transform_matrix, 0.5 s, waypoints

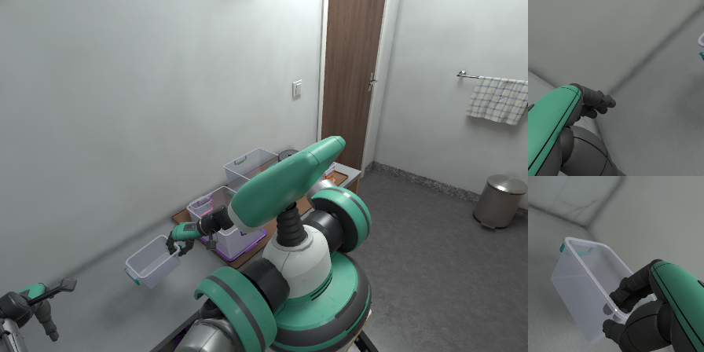R 457 140 141, 30 28 -91, 64 65 41, 3, tips 15 37 123, 23 55 125, 5 54 125, -10 43 56, -22 42 51. L 417 490 242, 14 -2 -99, -98 16 -14, 96, tips 15 12 123, 21 -106 124, 4 -106 125, -13 -107 122, -28 -104 102. Base. Camera -262 393 866, 61 -58 -54, -71 -70 -6
right matrix: -0.705 0.641 0.302 0.457 0.709 0.647 0.280 0.140 -0.016 0.412 -0.911 0.141; gripper: 0.003; thumb: 0.015 0.037 0.123; index: 0.023 0.055 0.125; middle: 0.005 0.054 0.125; ring: -0.010 0.043 0.056; little: -0.022 0.042 0.051
left matrix: -0.165 -0.977 0.138 0.417 -0.986 0.163 -0.025 0.490 0.002 -0.140 -0.990 0.242; gripper: 0.096; thumb: 0.015 0.012 0.123; index: 0.021 -0.106 0.124; middle: 0.004 -0.106 0.125; ring: -0.013 -0.107 0.122; little: -0.028 -0.104 0.102
base: 0.000 0.000 0.000

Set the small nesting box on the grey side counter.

right matrix: -0.698 0.643 0.316 0.436 0.716 0.640 0.279 0.175 -0.023 0.421 -0.907 0.076; gripper: 0.000; thumb: 0.017 0.054 0.117; index: 0.021 0.047 0.122; middle: 0.005 0.045 0.120; ring: -0.010 0.044 0.056
